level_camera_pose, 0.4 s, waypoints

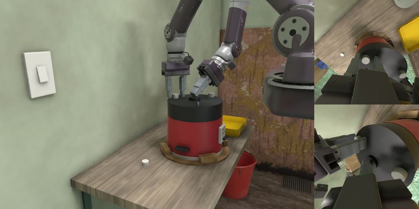R 131 181 852, -66 66 -37, 57 76 32, 0. L 65 194 888, 0 100 1, 97 0 26, 42. Base. Camera 402, -1 25 97, 100 3 0
R533545463434566463557576532000 L516548472500600501597500526042 B500500500

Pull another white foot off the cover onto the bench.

R533547463436567463558574533000 L516548472500600501597500526013
